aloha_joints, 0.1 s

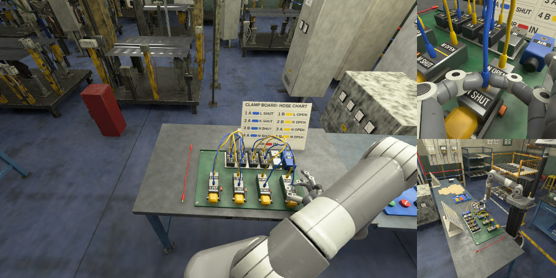R joints 70 63 -9 109 59 94 -110, 402 -377 86, 90 27 -34, 28 -96 0, 6, tips 0 -17 157, 30 95 176, 0 12 161, -30 95 176. Torso joints 893. Base. Head -13 45. Camera 19 139 904, 69 -16 -71, -22 -97 0
[1.223, 1.102, -0.159, 1.900, 1.038, 1.640, -1.917, 0.04, 0.000, -0.017, 0.157, 0.030, 0.095, 0.176, 0.000, 0.012, 0.161, -0.030, 0.095, 0.176, 0.893, 0.000, 0.000, 0.000, -0.225, 0.789]

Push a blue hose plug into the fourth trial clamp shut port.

[1.232, 1.106, -0.162, 1.897, 1.029, 1.643, -1.921, 0.00, 0.000, -0.005, 0.151, 0.030, 0.095, 0.176, 0.000, -0.009, 0.147, -0.030, 0.095, 0.176, 0.893, 0.000, 0.000, 0.000, -0.225, 0.789]
